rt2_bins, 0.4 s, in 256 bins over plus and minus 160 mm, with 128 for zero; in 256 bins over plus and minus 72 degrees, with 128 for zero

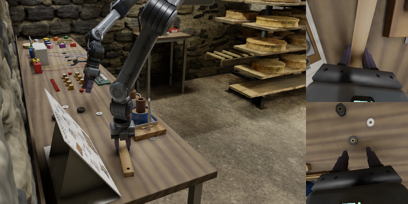R 506 -78 123, 31 9 -95, 27 -96 -1, 55. L 368 359 17, 1 -16 -99, -100 -2 0, 35. Base. Camera 458 1302 653, -20 -89 -41, -98 22 1

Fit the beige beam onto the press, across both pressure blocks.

0 128 128 128 128 128 128 107 128 128 143 128 128 128 255 128 128 128
